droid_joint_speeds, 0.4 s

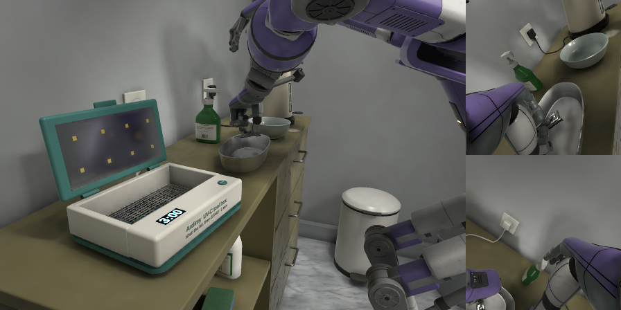R joints 144 23 -81 106 74 -96 80, 528 4 1001, 0 0 -100, 100 0 0, 96, tips 15 -12 123, 21 106 124, 4 106 125, -13 107 122. L joints -38 133 59 119 62 -38 48, 514 86 782, 0 0 -100, -77 63 0, 3, tips 17 -33 106, 19 -58 107, 6 -44 68, -10 -41 60. Torso joints 266. Camera 280 866 991, 31 -90 -30, -94 -34 2

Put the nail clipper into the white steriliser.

[0.00, 0.00, 0.00, 0.00, 0.00, 0.00, 0.00, 0.00, 0.000, 0.000, 0.000, 0.000, 0.000, 0.000, 0.000, 0.000, 0.000, 0.000, 0.000, 0.000, 0.12, -0.33, -0.03, 0.17, -0.20, -0.35, 0.50, 0.99, 0.000, 0.000, 0.000, 0.000, 0.000, 0.000, 0.000, 0.000, 0.000, 0.000, 0.000, 0.000, 0.000]
